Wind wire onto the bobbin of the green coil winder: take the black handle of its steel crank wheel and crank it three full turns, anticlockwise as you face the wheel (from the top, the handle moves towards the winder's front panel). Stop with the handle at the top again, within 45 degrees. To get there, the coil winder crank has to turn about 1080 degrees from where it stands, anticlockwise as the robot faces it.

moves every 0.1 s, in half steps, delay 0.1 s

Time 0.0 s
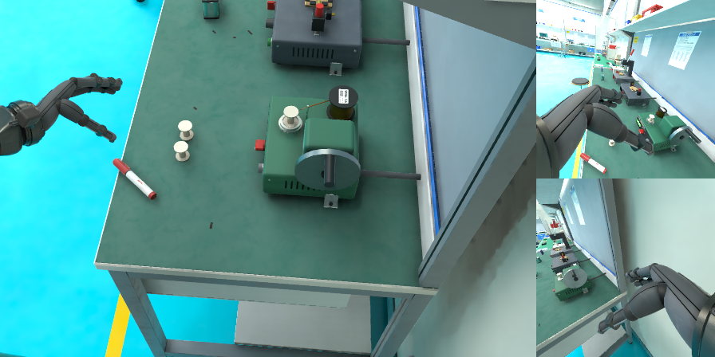C557 R540691294464556574589496546081t513490603i518589604m503590605r489590602e508601222 L444673391587549508504509400081t513510603i518411604m503411605r489410602e382585343

hold
R500502500 L500502500
R500510500e500510500 L500510500e500510500
R500520500e500520500 L500520500e500520498
R500528500e498530500 L500530500e500530498
R500536500e500536500 L500536500e500538500
R500546498e504544499 L500546498e501544506
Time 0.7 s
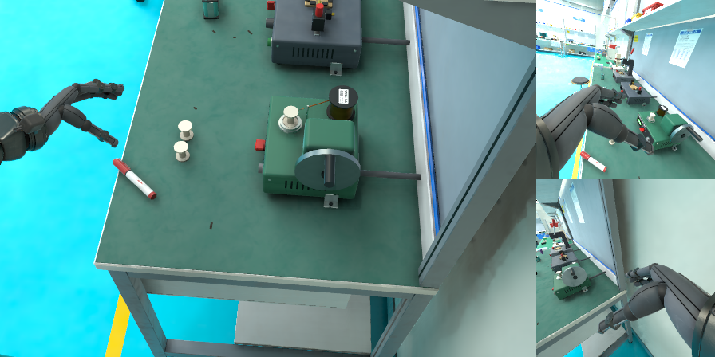C557 R540696294464557574589496546081t513490603i518589604m503590605r489590602e508608222 L444679391586550508504509400081t513510603i518411604m503411605r489410602e383592344

R500550500e506548501 L498550498e504548509
R500544500e502544502 L498544500e503544506
R500540500e500540500 L500540500e500540500
R498540500e500540500 L500538500e500540498
R498540500e500542500 L500540500e500542500
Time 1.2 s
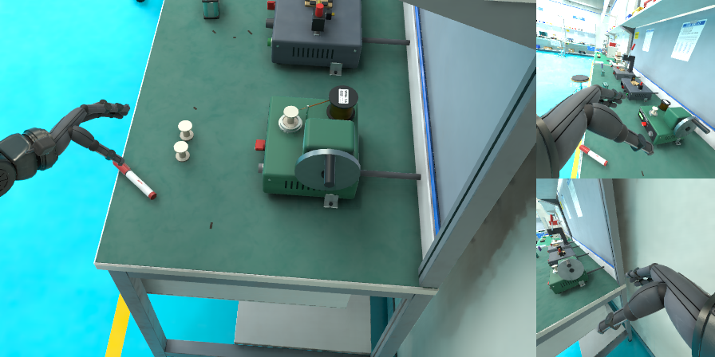C557 R540708294464557574589495546081t513490603i518589604m503590605r489590602e509618222 L444690391587549508504509400081t513510603i518411604m503411605r489410602e383602345

R500540500e500542500 L500542500e500542502
R500540500e500540500 L500540500e500540500
R500538498e498538500 L500536500e499538496
R500538498e500540500 L500538498e500540498
R500542500e502542500 L498542498e500542502
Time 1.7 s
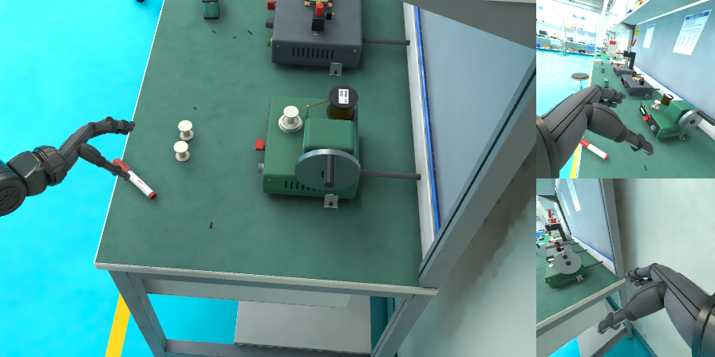C557 R540720294464557574589496546081t513490603i518589604m503590605r489590602e508631222 L444702391587550508504509400081t513510603i518411604m503411605r489410602e383615345

R500540500e500540500 L498540500e500540500
R500540500e500540500 L500540500e500540500
R498536500e498538500 L500538500e500540498
R500540500e500542500 L500542500e500542500
R500540500e500542500 L500540500e500542498
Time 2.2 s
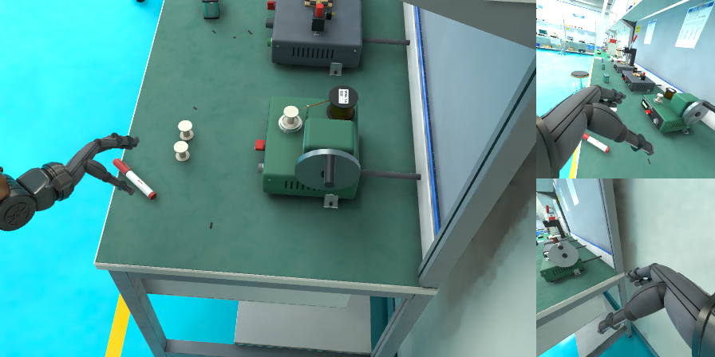C557 R540730294464557574589496546081t513490603i518589604m503590605r489590602e509640222 L444712391587550508504509400081t513510603i518411604m503411605r489410602e383624345

R500542500e500542500 L500540500e500542498
R500542500e500542500 L500542500e500542500
R500542500e500542500 L500542500e500542500
R500540500e500542500 L500540500e500542498
R500536500e498538498 L500536498e497538494
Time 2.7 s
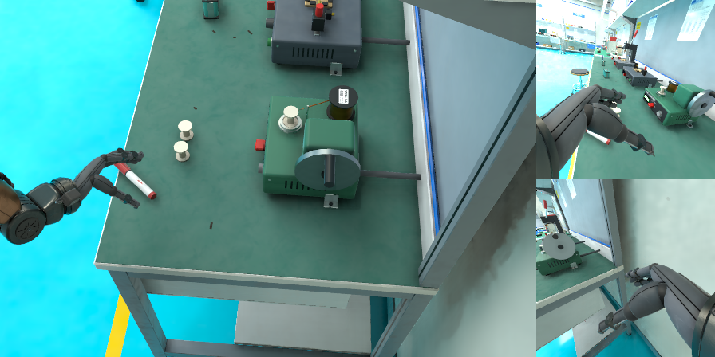C557 R540742294464557574589496546081t513490603i518589604m503590605r489590602e509652222 L444724391587550508504509400081t513510603i518411604m503411605r489410602e383635345

R500528498e493532497 L500528498e494534489
R498520498e494522499 L498520500e494524491
hold
R500502500
hold
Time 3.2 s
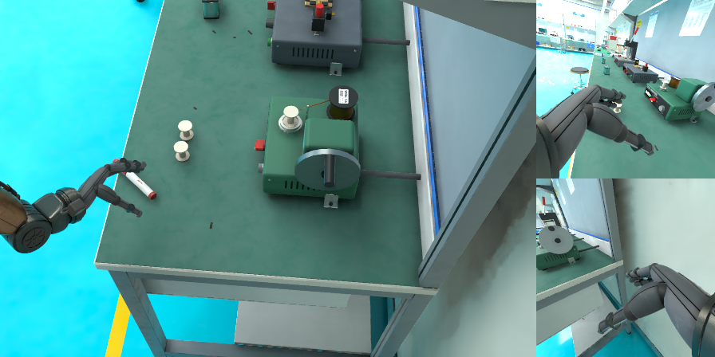C557 R540748294464557574589496546081t513490603i518589604m503590605r489590602e507659222 L444731391587550508504509400081t513510603i518411604m503411605r489410602e382643343

hold
hold
L514496499505504503500t500498501i500502501m500502500r500503500
L531490500511510504500t500489501i500512501m500512500r500512500
L543484502516516507500t500489501r500512500
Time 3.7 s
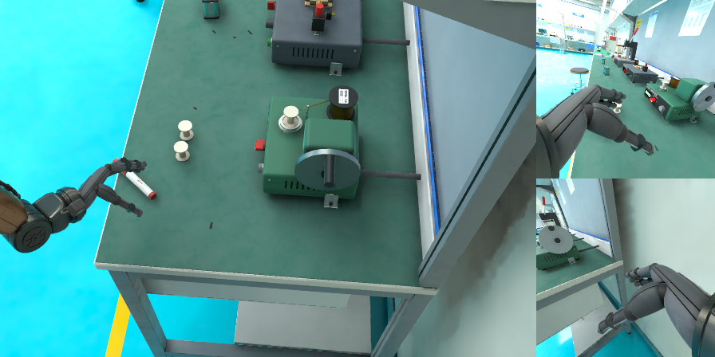C557 R540748294464557574589496546081t513490603i518589604m503590605r489590602e508659222 L446730391586550507502512401081t513509604i518412605m503412605r489412602e383643344

L552480505520520508500t500487500i500512500m500512500r500512500
L560476503522522510500t500489500i500510500m500512500r500511500
L565474502524522510500t500495500i500503500m500502500r500506500
L565474502524522510500t501481498i500511499m500507499r500505500
L566476504524524510500t500494500i500502500m500502500
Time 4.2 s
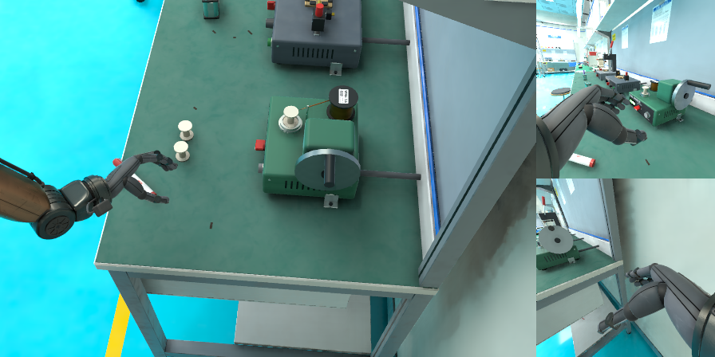C557 R540748294464557574589496546081t513490603i518589604m503590605r489590602e508659222 L462724392582557502481530407052t513492605i518429606m503428605r490429602e388643344

L566476504524524510500t501480497i500511499m500508499
L565476502525522512500t499506500i500498500m500501500
L565476502525522512500
L565476502524524510500
L568478504524524510500
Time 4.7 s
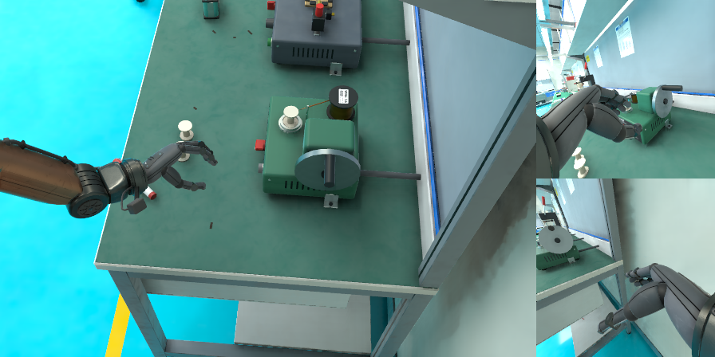C557 R540748294464557574589496546081t513490603i518589604m503590605r489590602e508659222 L480718392576565498458547423042t512486604i518433605m503432605r490431602e394645346

L566478504524522510500i500499500
L567478502524522510500
L567480502525524512500
L568482504525524512500
L568482504524522510500
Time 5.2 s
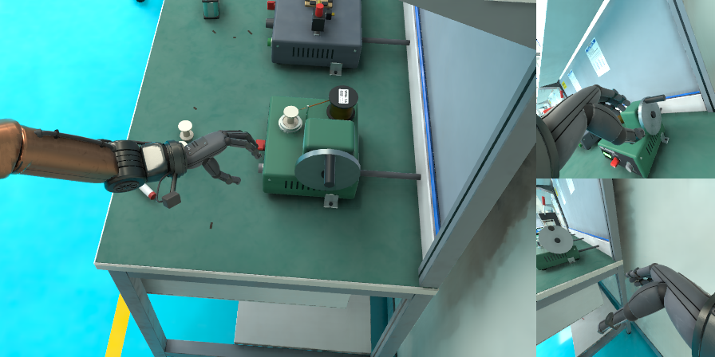C557 R540748294464557574589496546081t513490603i518589604m503590605r489590602e508659222 L498713393569573498437557447045t512489604i518432605m503432605r490431602e403648349

L567484502524522510500
L567488502522522510500
L564492502522520510500
L555496502520518508500
L547498501518516507500
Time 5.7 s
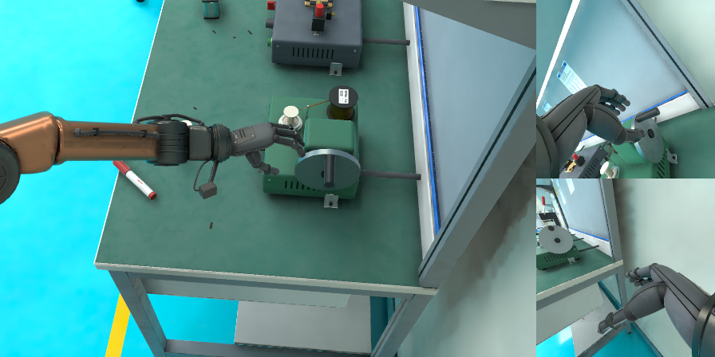C557 R540748294464557574589496546081t513490603i518589604m503590605r489590602e508659222 L514711394562579500425559472045t512489604i518432605m503432605r490431602e411654352

L541504500513514506500
L533510500509508502500
L525512501
L513508502
hold
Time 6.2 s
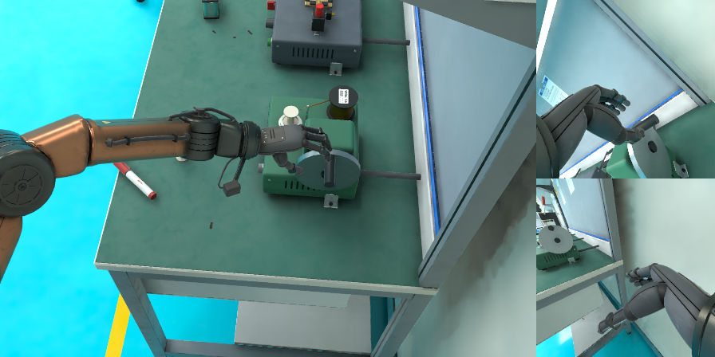C557 R540748294464557574589496546081t513490603i518589604m503590605r489590602e508659222 L525713394559581502420558486045t512489604i518432605m503432605r490431602e420660353

hold
hold
hold
L514522501t501495500i500505500m500505500r500505500
L531544502
L541558502i500505500r500505500
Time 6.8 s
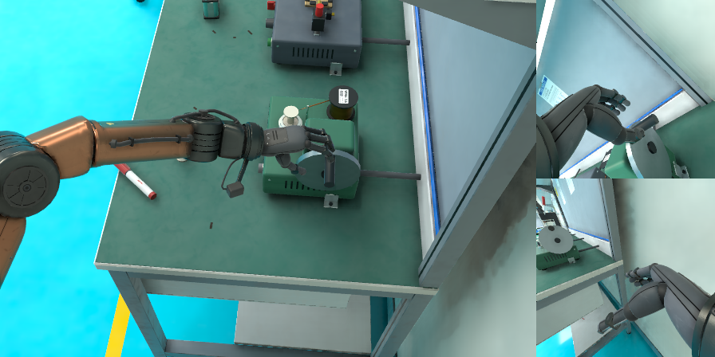C557 R540748294464557574589495546081t513490603i518589604m503590605r489590602e508659222 L526715394559581503420559486044t512489604i518432605m503433605r490432602e421661354

L543560502t500496500i500505500m500504500r500505500
L537554501i500505500m500504500r500505500
L531544502500500500500t500497500i500505500m500504500r500505500
L525534501t500497500i500505500m500504500r500505500
L518524501t500497500i500505500m500504500r500505500
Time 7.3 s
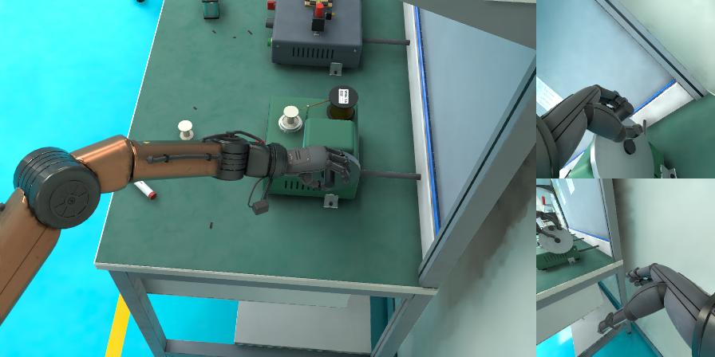C557 R540748294464557574589496546081t513490603i518589604m503590605r489590602e508659222 L537730395559581502420558486030t513483604i518441605m503440605r490440602e431674356

L510514500t500497500i500505500m500504500r500505500
L504506501t500497500i500505500m500504500r500505500
Lt500497500i500505500m500504500r500505500
L500500500t500497500i500505500m500504500r500505500
L500500500t500502500i500505500m500504500r500505500
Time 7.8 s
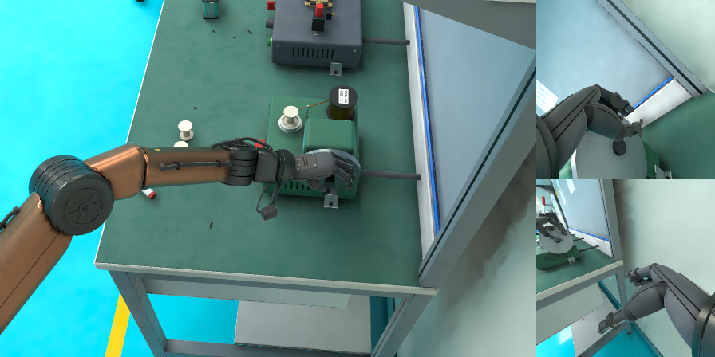C557 R540748294464557574589496546081t513490603i518589604m503590605r489590602e508659222 L539734395559581502420558486019t513478604i518448605m504446605r490448602e434678356

Li500505500m500504500r500506500
Li500505500m500504500r500506500
Li500506500m500504500r500505500
Lm500504500
Lm500505500
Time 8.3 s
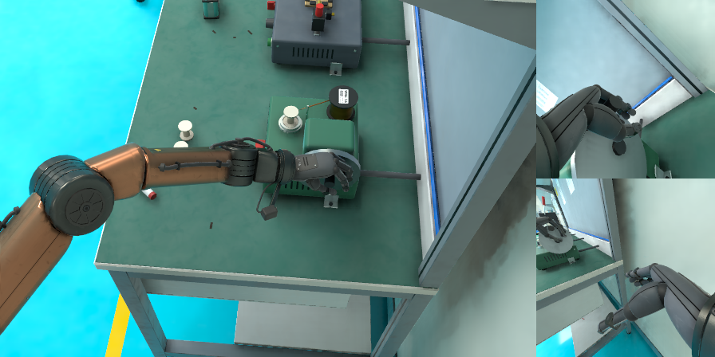C557 R540748294464557574589496546081t513490603i518589604m503590605r489590602e508659222 L539734395559581502420558486014t513480604i518456606m504452605r490456603e434679356

L498498500m500505500
L484500501t500494500i500503499m500500499
L466506502t501481496i499509496m500503498
L450520503t500493500i500499500m500501500
L444534504t500496501i500498501m500502501
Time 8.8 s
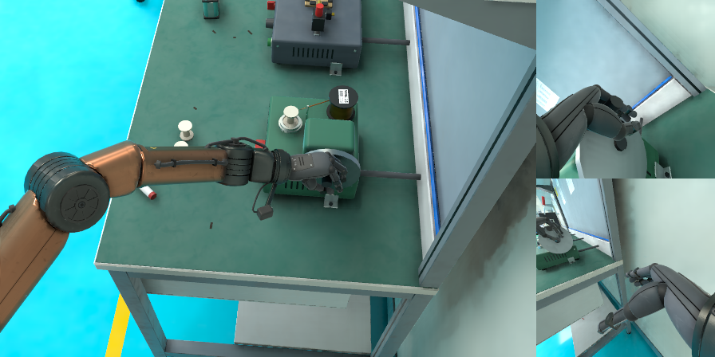C557 R540748294464556574589496546081t513490603i518589604m503590605r489590602e508659222 L535734395559581503420559486000t513471603i517462604m503457604r489457603e429676358

L452550505t500499501i500497501
L464562505t500496501
L482568501t500495500
L498570500t500495500
L520566498t500493498i500504499m500502499r500502499
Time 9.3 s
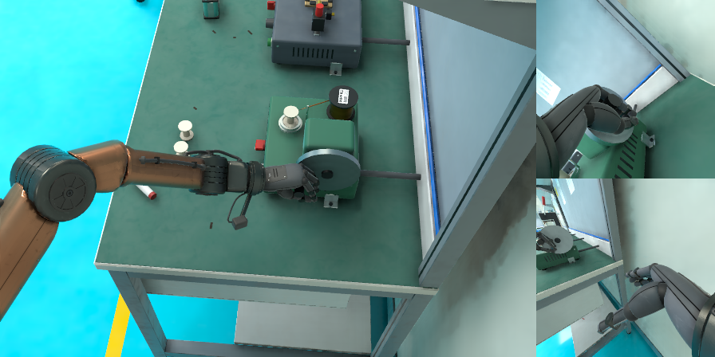C557 R540748294464557574589496546081t513490603i518589604m503590605r489590602e508659222 L526747396559581503420558486000t513468605i517458605m504458605r489457603e426679362

L534558498t502479490i499513494m500506497r501504498
L548544495t504473485i498518491m501508495r501504498
L562530494t506467478i498522487m501510494r501504498
L570508493t507467477i499524486m501511494
L574486492t506468478
